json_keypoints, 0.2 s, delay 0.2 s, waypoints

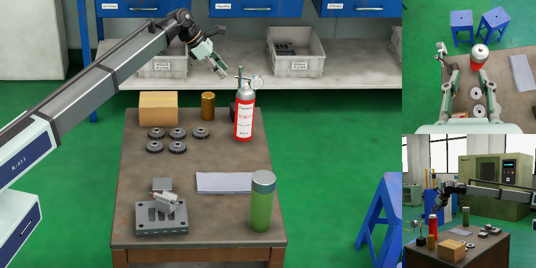R 491 877 249, 62 14 -77, 22 -98 0, 40. Base. Camera 912 -866 1263, -22 78 -58, 96 28 1
{"arm": {"points": [416.7, 860.4, 341.9, 484.9, 906.1, 249.3, 497.9, 847.4, 249.4]}, "base": [0.0, 0.0, 0.000]}

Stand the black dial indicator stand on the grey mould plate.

{"arm": {"points": [427.4, 928.0, 351.1, 496.3, 972.9, 258.7, 508.4, 914.0, 258.7]}, "base": [0.2, -0.6, 0.000]}
